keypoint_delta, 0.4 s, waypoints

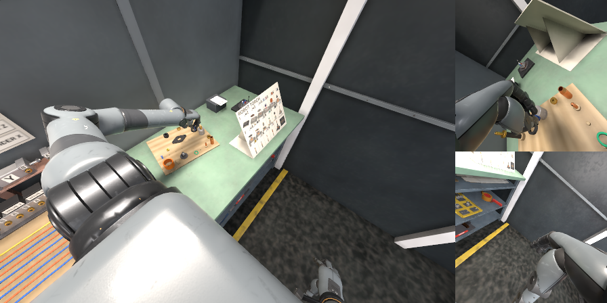R 308 710 -16, 0 100 1, 64 -1 77, 96, tips 17 -13 122, 29 106 123, 6 107 125, -18 107 121. L -194 601 661, -11 98 15, -68 3 -73, 0, tips 17 -38 124, 24 -56 124, 6 -53 124, -13 -41 60. Base. Head 40 52. Camera 1544, 0 78 62, 100 0 0

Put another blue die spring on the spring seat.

R500500500t500500500i500500500m500500500r500500500 L534490527508500513526501500t501495499i500503499m500502500r500500500 B501500500
